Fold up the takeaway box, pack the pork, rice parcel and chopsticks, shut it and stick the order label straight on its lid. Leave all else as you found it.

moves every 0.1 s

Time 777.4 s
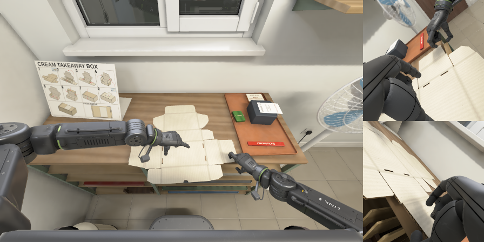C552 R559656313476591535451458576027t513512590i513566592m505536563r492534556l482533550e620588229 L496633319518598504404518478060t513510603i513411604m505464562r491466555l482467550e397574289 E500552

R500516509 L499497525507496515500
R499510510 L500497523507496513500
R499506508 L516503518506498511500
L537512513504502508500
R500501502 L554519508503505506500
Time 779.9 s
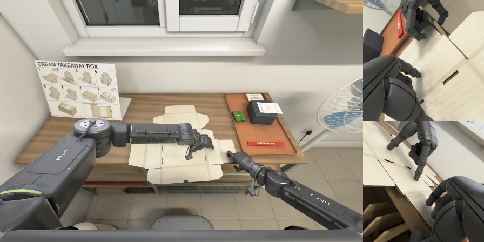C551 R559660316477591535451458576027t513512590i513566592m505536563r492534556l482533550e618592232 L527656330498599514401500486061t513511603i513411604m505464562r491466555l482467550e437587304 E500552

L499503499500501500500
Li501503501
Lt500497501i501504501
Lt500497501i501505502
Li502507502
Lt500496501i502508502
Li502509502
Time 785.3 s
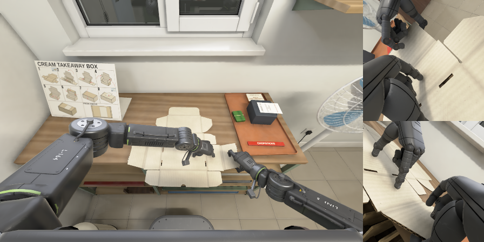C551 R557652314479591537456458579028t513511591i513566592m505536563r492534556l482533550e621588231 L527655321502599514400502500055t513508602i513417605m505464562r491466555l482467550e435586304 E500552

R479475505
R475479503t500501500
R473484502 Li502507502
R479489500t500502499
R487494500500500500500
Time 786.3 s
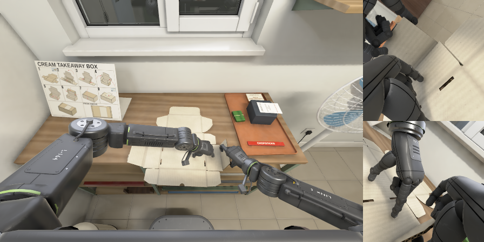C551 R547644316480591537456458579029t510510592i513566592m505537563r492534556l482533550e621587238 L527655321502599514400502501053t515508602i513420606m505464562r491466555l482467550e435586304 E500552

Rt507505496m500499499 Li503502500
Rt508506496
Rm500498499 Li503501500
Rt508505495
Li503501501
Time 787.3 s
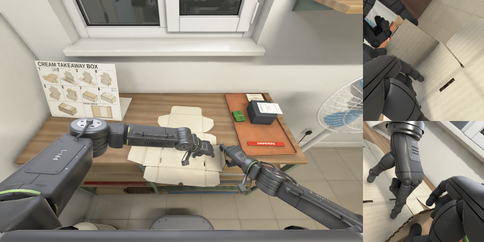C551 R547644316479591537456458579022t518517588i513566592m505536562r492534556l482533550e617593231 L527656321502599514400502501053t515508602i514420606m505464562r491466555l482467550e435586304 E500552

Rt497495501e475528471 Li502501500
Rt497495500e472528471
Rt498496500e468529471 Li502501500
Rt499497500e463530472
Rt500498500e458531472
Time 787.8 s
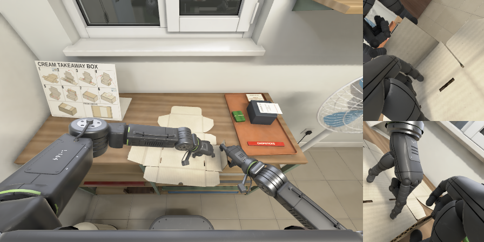C551 R547644316479591537456458579027t514512590i513566592m505537562r492534556l482533550e607604220 L527656321502599514400502501053t515507602i514419605m505464562r491466555l482467550e435586304 E500552

Rt499500500e451532473
Rt499500500e442533475 Li501502501
R505503499e450526479 Li501503501
R517509497t501500500e477509485
R527515492t500500501
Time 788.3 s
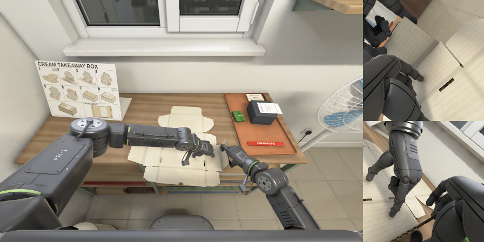C551 R549644316479591537456458579027t513512590i513566592m505537562r492534556l482533550e590614211 L527656321502599514400502501053t515507602i513419606m505464562r491466555l482467550e436586304 E500552

R530521483
R527520473499499499500t499500500m500499501
R523512464497497497500
R522496465494494495500
R525477476491490493500
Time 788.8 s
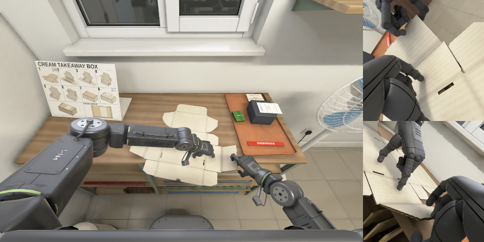C551 R559649306480592534453461579027t513512590i513566592m505537563r492534556l482533550e600603204 L527656321502599514400502501052t515507602i514419606m505464562r491466555l482467550e435586304 E500552

R528466490488486491500e549455516
R529462502487484490500 Li500503501
R526464516487484490500 L499500500
R520472534488485490500 L499487500
R514481550489486491500 L496476499501498502500
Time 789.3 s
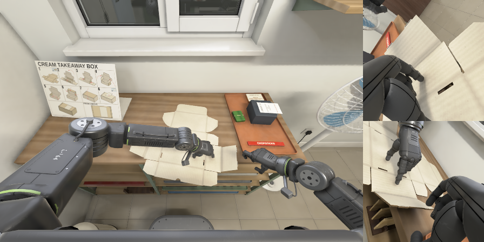C551 R570637307487598515435480573027t513512590i513566592m505536563r492534556l482533550e618587216 L527655321501599514400501501052t516507602i514420606m505464562r491466555l482467550e435586304 E500552

R510490561491489491500e515493583 L490468496504494501500t497503501i499498499
R508495565493491492500e497512578 L483471492507489500500i499491498
R505498568495492492500e482527574 L477480490510485499500t497503501i499490498
R501503568496492494500 L474488488511482499500i500493498
R498510568497492495500 L473493489512481499500e474521479
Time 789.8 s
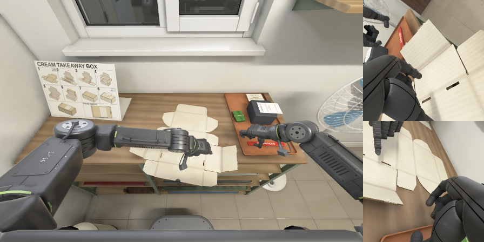C552 R574635331496600503424495565027t513512590i513566592m505536563r492534556l482533550e618591246 L521645318498597523401501487060t513511603i513412604m505464562r491466555l482467550e426586301 E500552

R496521564498492497500 L472496489512480499500e476522477
R494534557500493499500 L472497489513480498500e478523475
R492544550502494501500 L472500489513480498500e481524474
R491550545504495502500 L473505489513481498500
R492546536504497502500 L478513490510484499500
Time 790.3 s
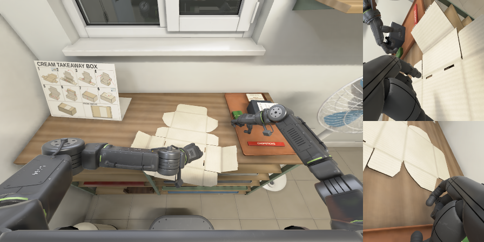C552 R573648354495600501418495557027t513512590i513566592m505536563r492534556l482533550e602600269 L510645315492592537408508462060t513510603i513411604m505464562r491466555l482467550e417595291 E500552

R493532523503498501500 L485522493
L492525496504494500500
L497523497
L499518497501499500500
L499515498
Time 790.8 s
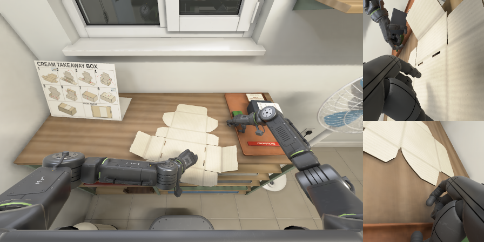C552 R572656360494600504417493556027t513512590i513566592m505536563r492534556l482533550e596602275 L506653313489590542412511454060t513510603i513411604m505464562r491466555l482467550e416602284 E500552

L499511499
hold
hold
hold
hold
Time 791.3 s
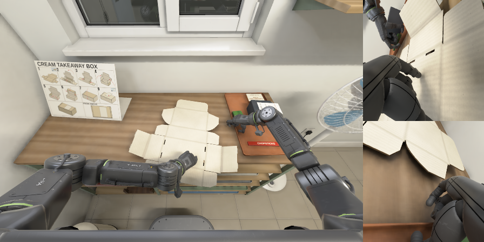C552 R571656360494600504417493556027t513512590i513566592m505536563r492534556l482533550e596602275 L506655313489590542412510454060t512511603i513411604m505464562r491466555l482467550e417603284 E500552

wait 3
R499499499
hold
hold
R499499499
Rt502504504i505493504
Rt502518502i504493504
Rt503529499i503494504
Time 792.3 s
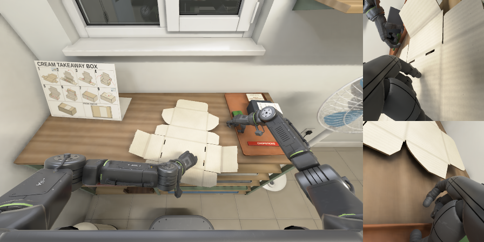C552 R571656360494600504417493556020t514517593i517562595m505536563r492534556l482533550e596602275 L506655313488590542412510454060t512511603i513411604m505464562r491466555l482467550e417603284 E500552

Rt504533493i502515502
Rt509532491i502517502 Lt501499500
Rt508531488i502517501 L499501500
Rt506531486i501517498 Lt503498501
Rt505531484i501517497 Lt504497501
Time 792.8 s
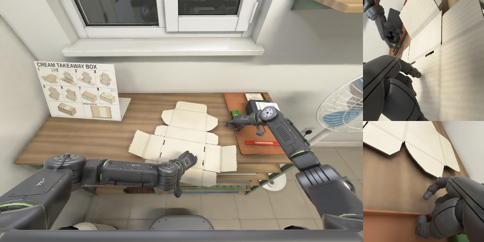C551 R572657360495600504417493556006t512541595i519581598m505536563r492534556l482533550e595602275 L506656314488590542412510454062t511512602i513411604m505464562r491466555l482467550e416603284 E500552

Rt505529482i501517496 Lt504496501
Rt505528479i502516494
Rt504527478i501513495 Lt502496501
Rt504526477i501510496 Lt502496501
Rt506525477i500507497
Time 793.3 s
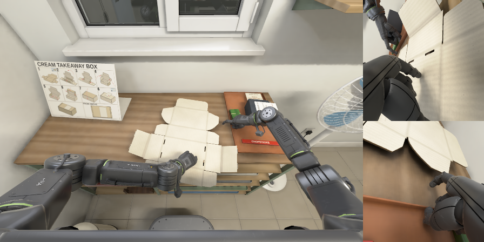C551 R572657360495600504417493556006t508554593i521606590m505539562r492534556l482533550e595602275 L506656314488590542412510454060t513510603i513411604m505464562r491466555l482467550e416603284 E500552

Rt510525478i500506497 Lt503496501
Rt515525478i500506497
Rt515525478i501505498 Lt502497500
Ri501505497
Rt507518480i501505496
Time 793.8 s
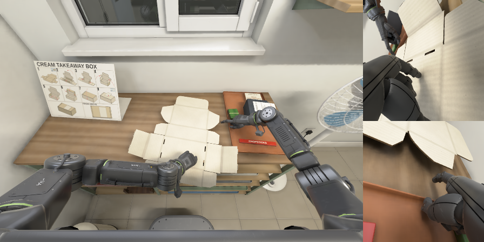C552 R572657360495600504418494556000t518565589i522615586m505537563r492534556l482533550e595602274 L506656313488590542412510454059t514509603i513411604m505464562r491466555l482467550e416603283 E500552

R489498499501498501500t503515482i500505496 Lt503498500
R480504501502497502500i500504497 Lt501498500
R470508502502496503500i500502498
R462509504502495503500 Lt501498501
R458507504501493502500
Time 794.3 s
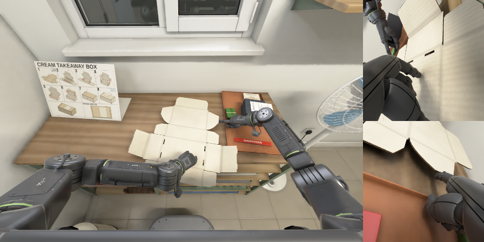C551 R567658361492599506417490554000t515570584i522620582m505537563r492534556l482533550e592604276 L506656314488590542412510454058t513508603i513411604m505464562r491466555l482467550e416603284 E500552

R455504503500492500500
R454501502500492499500t506509488i501501499
R452499502500491499500i501502499 Lt500500499
R453498502500491499500 Lt500500499
R453497502500491499500 L498500499t499500500
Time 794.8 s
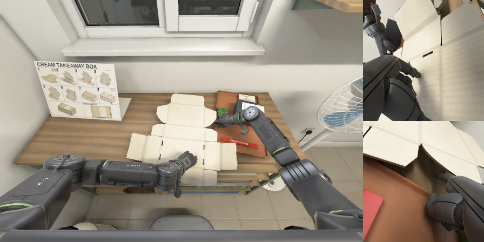C552 R552659363490599505412489546000t515571583i523621580m505537563r492534556l482533550e585605280 L506656313489590542412511454057t514507603i512411604m505464562r491466555l482467550e415603283 E500552

R460497501500493499500i500500501 L498500499501501504500t499502501
R471497500i500499501 L499501499503502511500e514497511
L500501500506505514500t499503500
Ri500505493 L499502503508511513500
R491499499500498500500i500505493 L497503506510516509500i503501501
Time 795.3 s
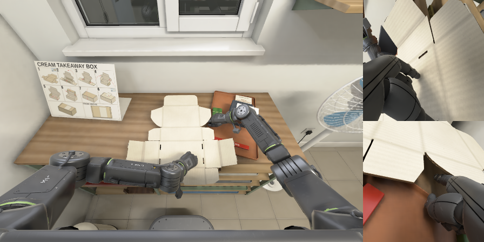C552 R544659364490599504410489542000t516570584i523620583m505537563r492534556l482533550e582605282 L506655314481586548409503458060t513510603i510412604m505464562r491466555l482467550e419602286 E500552

Ri500505493 L495503507511520506500i504500500
Ri500505492 L494504508511522505500i505499500
L494504508511523504500i506499500
L494504508511523504500i506498500
Ri500504492 L493504509511522504500i506497499e489484507
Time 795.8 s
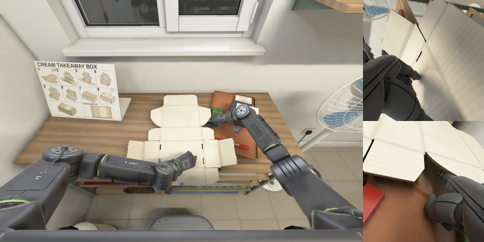C552 R544659364490599504410489541000t516570584i523625576m505537563r492534556l482533550e581605283 L505655317493576564401503487060t513511603i511413604m505464562r491466555l482467550e414597288 E500552

Ri501504492 L494504508509519503500i506496499
Li507496499
Ri502503495 Lt501497501
Ri501501497 Lt501496502
Ri501499501 L497504501500502501500t502495502
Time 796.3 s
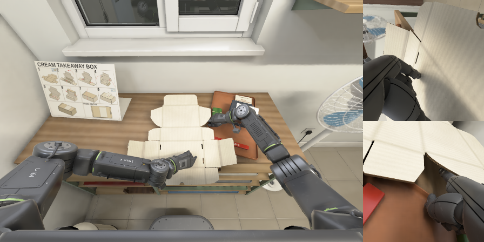C551 R544659364490599504410489541000t516570584i524628571m505537563r492534556l482533550e581605283 L505655319502571571400501502063t511514602i512412604m505464562r491466555l482467550e411594289 E500552

Ri499494509 Lt502494502
Ri497488515 Li506496499
R495498499i496487514 L498499501499500500500t502494502
R503497499i496486513 L498491501498498499500t503493502
R506496499i498493507 L498486499496494497500t503493502
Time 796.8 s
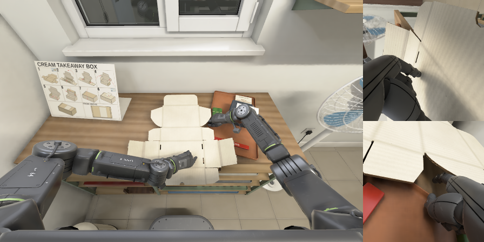C552 R545659364490599504410489541000t517570584i520612589m505537563r492534556l482533550e582605283 L505655319502571570400501502062t512511603i515410604m505464562r491466555l482467550e411593289 E500552

R506496499i501502499 L499487497493490495500
R503496498t503511484i504511490 L500490494491486494500t500500501i498500500
Rt502508488i505514486 L500494493490483493500t499503499i496501500
Rt501505492i503510488 L500496493489482493500t499504499i496501500
Ri500502497 L500498494489482492500t499502499i497501500e503510494
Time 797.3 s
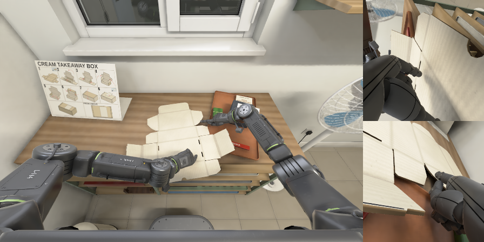C552 R547658363490599504409489541000t522583566i524623579m505536563r492534556l482533550e584605282 L505651317495579561402507483060t513509604i514410604m505464562r491466555l482467550e412596288 E500552

L500498494489482492500
Ri499500500 L499499494489482492500
L499501494490483493500
L499505495491484494500
Ri500500499 L499508496493488495500
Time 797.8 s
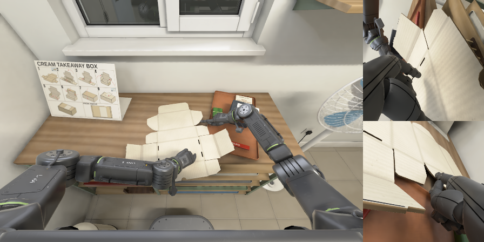C552 R547658363490599504409490541000t522583566i523622580m505537563r492534556l482533550e584604282 L505652315491588547410513459060t513510603i513411604m505464562r491466555l482467550e414600285 E500552

L499512497
R503496498 L500512498
R510490494 L500509498
R519484490 Lt502501500
R527481486
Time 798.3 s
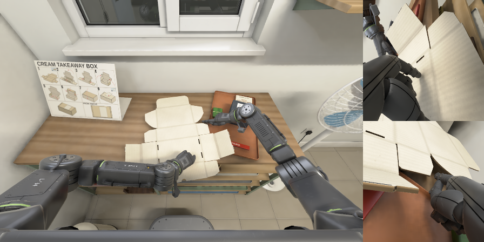C552 R550656362490599504409490541000t522583566i523621582m505537563r492534556l482533550e586604281 L505655314491590543413513453060t511510603i513411604m505464562r491466555l482467550e415602283 E500552

R533478483
R535474481 Lt503500500
R534467481 Lt504500500
R532461482e533483484
R525463485e529481488 Lt505500500
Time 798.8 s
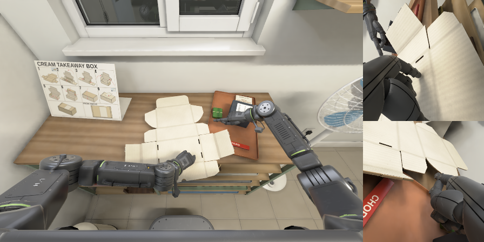C552 R563645356491599505409489541000t522583566i523621582m505536563r492534556l482533550e598601273 L505655314490590543413513453061t511511603i513411604m505464562r491466555l482467550e415602283 E500552

R515475490
Lt505500500
hold
Lt505499500
Lt506497500
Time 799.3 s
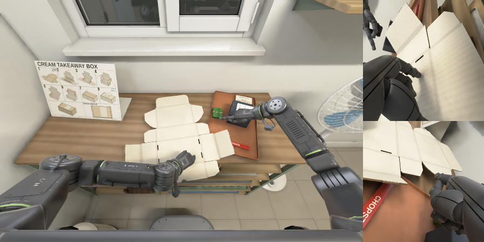C552 R566639353490599504409489541000t522583566i523621582m505536563r492534556l482533550e603598271 L504656314490590543413513453061t513511603i513411604m505464562r491466555l482467550e415602283 E500552

Lt506496501
hold
Lt502497501
R500499499t500497503i497496504 Lt502497500
R503499498501506500500t499479517i491472521 Lt504497500
R507498497502513501500t493458523i490465522 Lt501497500
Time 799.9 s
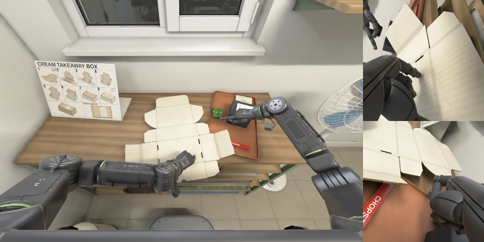C552 R567639353490599504410489542000t522578572i519612590m505536563r492534556l482533550e603598271 L504656314490590543413513453059t515509602i513411604m505464562r491466555l482467550e415602283 E500552

R511498496503520502500t492459519i494472515 Lt502497501
R513497495503523503500i498487505
R513497495503524503500i500492500
R513497495503524503500i500494498 Lt500497501
R513497495503524503500i500495496 Lt503498500
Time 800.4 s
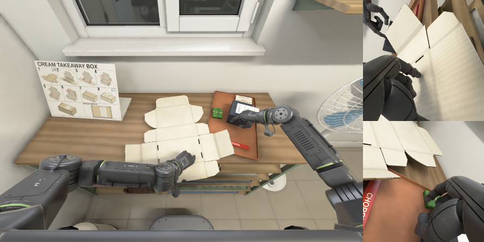C552 R572638352490599511426485566008t515537591i513580604m505536563r492534556l482533550e608598261 L504656314490590543413513453059t514509602i513411604m505464562r491466555l482467550e414602283 E500552

R513498495503524503500i500496494 Lt502498500
R513498495504524502500i500496494 Lt501497500
R512499495504524502500i500496494 Lt503497501
R512500495504524502500i500496494 Lt502497501
R512501495503524503500t500492499i500495494
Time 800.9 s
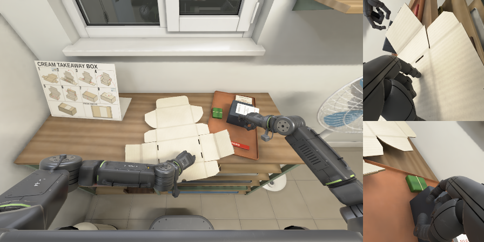C552 R577638351491598518452480585005t514537591i513573595m505536563r492534556l482533550e611599252 L504656314490590543413513453059t514509602i513411604m505464562r491466555l482467550e414602283 E500552

R512503495503524503500t500490499i500495496
R512504495503525503500t500491500i500495498 Lt501497501
R512506495504525502500i500496500 Lt499497501
R513507495504525502500t500496500i501495500 Lt503498501
R513508495503525502500t500495500i501495500 Lt503498501
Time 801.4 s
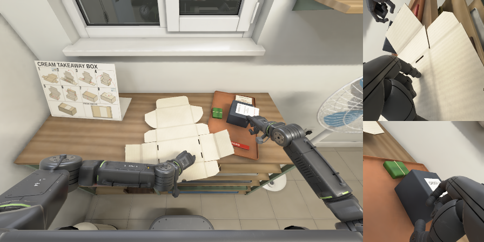C552 R582640349494597525484474595012t514526590i513565591m505536563r492534556l482533550e607606244 L504656314490590543413513453059t513509602i513411604m505464562r491466555l482467550e415602283 E500552

R513509495503525502500t500495500i501495500 Lt502497501
R513511495503525502500t500496500i500495500
R513512495503525502500i500495500 Lt503498500
R513512495503525502500i501495500 Lt502498500
R512512495503524502500i501495500 Lt501497501
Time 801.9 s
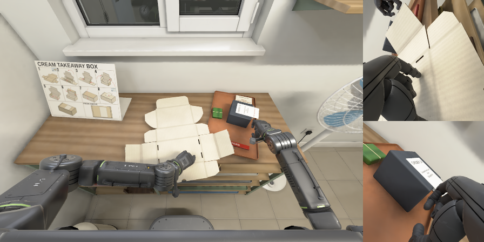C552 R588644348500595530517470594013t514521590i514557591m505536562r492534556l482533550e594616239 L504656314490590543413513453059t514509602i513411604m505464562r491466555l482467550e415602283 E500552

R509509496502518501500i501495500 Lt503497501
R505506497501511500500i500495500 Lt502497501
Ri500495500
R500501499i500495500 Lt501498500
Ri501495500 Lt499497500
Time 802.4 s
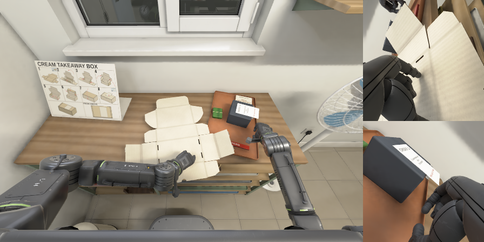C552 R591646347504595531532469589010t514521590i515550592m505536562r492534556l482533550e586621238 L505656314490590543413513453059t514509602i513411604m505464562r491466555l482467550e415602283 E500552

Ri501495500 Lt503498501
Ri501495500 Lt503498501
Ri500497500
Rt500506498i500496497m500500499r500500499l500500499 Lt502497501
Rt501516495i502489492m500500498r500500498l500500498 Lt499497500
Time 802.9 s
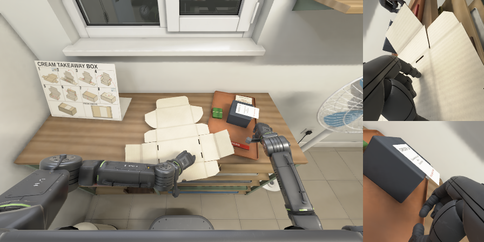C552 R591646347504595531532469589006t514522590i516543591m505536562r492534555l482533550e586621238 L505656314490590543413513453059t514509602i513411604m505464562r491466555l482467550e415602283 E500552

Rt500504500i500499500m500500501r499500500l501500500 Lt503498501
Rt500502502m500500501r500500501 Lt502498500
Rt500501502 Lt502498501
Rt500504501 Lt501497501
Rt500505500 Lt503497501
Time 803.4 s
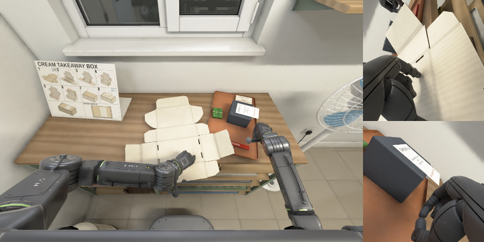C552 R591646347504595531532469589000t515530591i516542591m505536562r492534556l482533550e586621238 L505656314490590543413513453059t514509602i513411604m505464562r491466555l482467550e415602283 E500552

Rt500505500 Lt502497501
Rt500505500 Lt500497501
Rt501503498i501497498m500500499r500500499 Lt503498500
Ri501497498m500500498r500500498l500500498 Lt502498500
R500500500t500502498m500500497r500500497 Lt501498500
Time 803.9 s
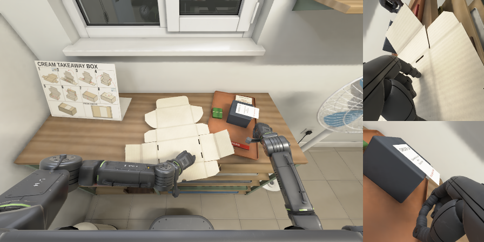C552 R591646347504595531532469589000t515533590i517542591m505536561r492534554l482533549e586621238 L505656314490590543413513453059t514509602i513411604m505464562r491466555l482467550e415602283 E500552

R502510503t500502499i500497499m500500497l500500498 Lt499497501
R505522508r500500498l500500498 Lt502497501
R508528513m500500498r500501498
R510526517l500501499 Lt502498501
R513520515 Lt501498501
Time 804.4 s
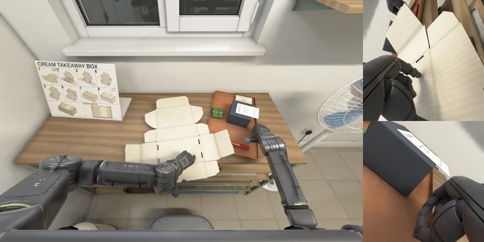C552 R593655352504595531532469590000t514533590i516542591m505536558r492535551l482534546e585621241 L505656314490590543413513453059t514509602i513411604m505464562r491466555l482467550e415602283 E500552

R516513511i500498499 Lt499497501
R520507507 Lt503498500
R522502505t500502499
R524500505 Lt502498500
R526499505 Lt499497501
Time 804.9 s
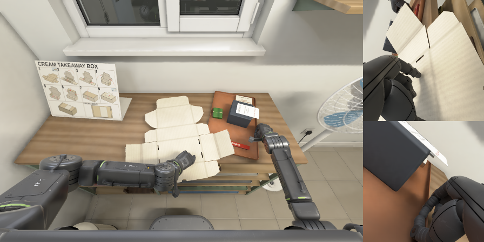C551 R601657355504595531532469589000t518531591i516541590m505536558r492535551l482534546e589619245 L505656314491590543413513453058t514508602i513411604m505464562r491466555l482467550e415602283 E500552

R530500506t498506497i501497498 Lt503498501
R533501506t499516490i502490492 Lt502499500
R533501505t501525482i504483485m500501499r500500499l500500499 Lt501500500
R533501505t502526480i505482482m500500498r500500498l500500498 Lt500499500
R533501505t502525482m500500497 Lt502499501
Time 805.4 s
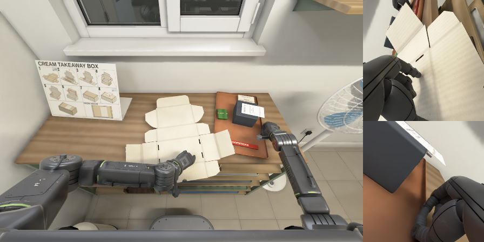C551 R611657358504595532532469589000t517533589i517540590m505537556r492535550l482534545e595616248 L505656314491590543413514453058t514508602i513411604m505464562r491466555l482467550e416602283 E500552

R534501505r500500498l500501498
R528501504m500500498r500501498
Rm500501498 Lt500499500
Rl500500499
Rr499501499 Lt502499500
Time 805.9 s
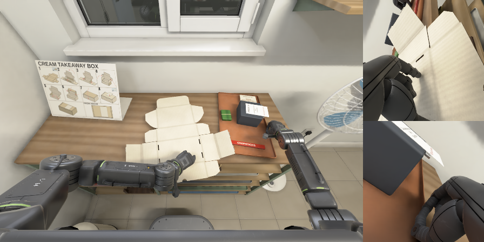C551 R617657359504595532532469589000t517533590i517540590m506538553r492536548l481535543e599612251 L505656314491590543413513453058t514508603i513411604m505464562r491466555l482467550e416602283 E500552

Lt502499500
Lt500499500
Lt498499500
Lt502499500
Lt502499500
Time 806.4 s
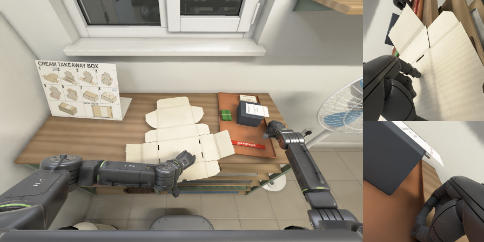C551 R617657359504595532532469589000t517533590i517540590m505538553r491536547l481535543e599612251 L505656314491590543413513453058t514508602i513411604m505464562r491466555l482467550e416602283 E500552

Lt501499500
hold
Lt499498501
Lt503499501
Lt502499501
hold
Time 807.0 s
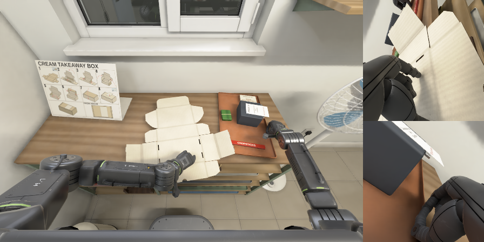C551 R617657359504595532532469589000t517533590i517540590m506538553r491536547l481535543e599612251 L505656314491590543413513453058t514508603i513411604m505464562r491466555l482467550e416602283 E500552

Lt500499500
R511503500 Lt502499500
R519503501
R527503503 Lt501499500
R531503503 Lt500499500
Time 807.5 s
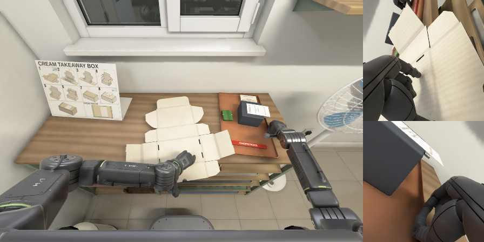C551 R620657360504595532532469589000t517533590i517540590m506538553r491536547l481535543e600611252 L505656314491590543413513453058t514508602i513411604m505464562r491466555l482467550e416602284 E500552

R533503504 Lt499499500
R533503504 Lt502499500
R534503504
R534503504 Lt502499501
R535503504 Lt501499501
